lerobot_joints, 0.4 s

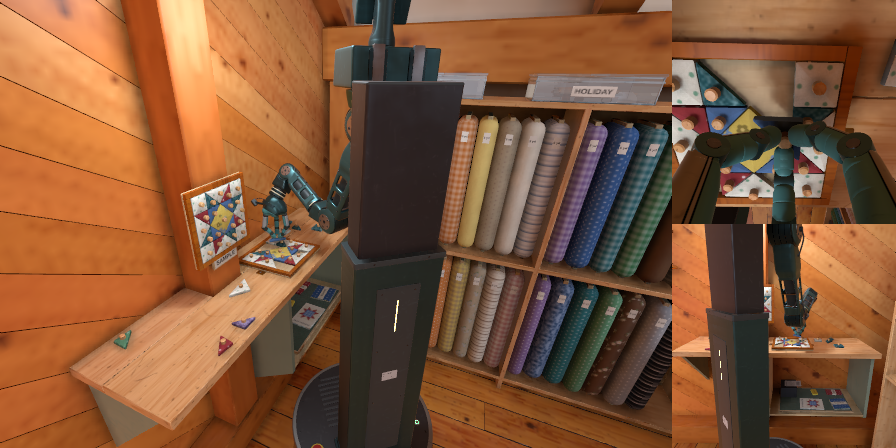R joints -28 17 103 42 -109 113, 389 241 69, 1 0 -100, 38 -92 0, 8, tips 0 -12 151, 12 7 151, -10 6 151. Torso joints 682. Base. Camera -746 324 635, 87 -25 -42, -27 -96 1
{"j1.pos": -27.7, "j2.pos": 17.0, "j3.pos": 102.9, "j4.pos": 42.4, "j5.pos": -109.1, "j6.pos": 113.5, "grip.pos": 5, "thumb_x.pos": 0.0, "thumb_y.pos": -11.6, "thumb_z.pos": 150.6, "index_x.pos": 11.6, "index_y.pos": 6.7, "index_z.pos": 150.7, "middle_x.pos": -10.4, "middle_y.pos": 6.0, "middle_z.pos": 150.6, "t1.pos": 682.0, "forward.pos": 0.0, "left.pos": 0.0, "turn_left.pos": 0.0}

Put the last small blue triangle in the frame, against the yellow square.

{"j1.pos": -28.5, "j2.pos": 16.8, "j3.pos": 102.8, "j4.pos": 42.9, "j5.pos": -109.9, "j6.pos": 112.5, "grip.pos": 0, "thumb_x.pos": 0.0, "thumb_y.pos": -1.1, "thumb_z.pos": 145.0, "index_x.pos": -3.4, "index_y.pos": -1.8, "index_z.pos": 141.7, "middle_x.pos": 3.3, "middle_y.pos": -1.8, "middle_z.pos": 141.8, "t1.pos": 682.0, "forward.pos": 0.0, "left.pos": 0.0, "turn_left.pos": 0.0}
